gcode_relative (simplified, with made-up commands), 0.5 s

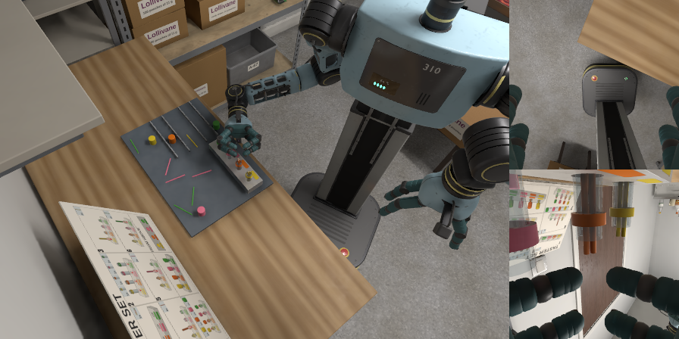R 325 -321 114, 84 54 -1, -54 84 0, 15, tips 19 -15 109, 19 16 109, -19 16 109, -19 -15 109. L 434 127 370, 0 0 -100, 0 -100 0, 112, tips 19 66 131, 19 -66 131, -19 -66 131, -19 66 131. Base. Camera 830 -38 965, -48 -22 -85, -48 88 4

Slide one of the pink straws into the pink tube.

T1 G91 G1 X0.3 Y-0.9 Z6.3 A0.0 B0.0 C0.0 S14.6
